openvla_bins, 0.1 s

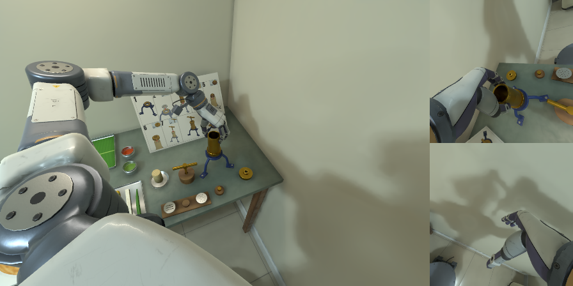R 306 128 114, 0 68 74, 93 -27 25, 96, tips 15 -12 123, 21 106 124, 4 106 125, -13 107 122, -28 104 102. L -4 -24 708, 0 66 75, -93 -27 24, 42, tips 15 -18 124, 24 -75 126, 6 -75 126, -10 -42 56, -22 -41 51. Base. Head 39 47. Camera 686, 0 -68 -74

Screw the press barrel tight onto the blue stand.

128 128 128 128 128 128 255 128 128 128 128 128 128 128 128 128 128 128 128 128 128 128 129 128 128 127 158 161 73 128 128 128 128 128 128 128 128 128 128 128 128 128 128 128 128 128 128 128 128
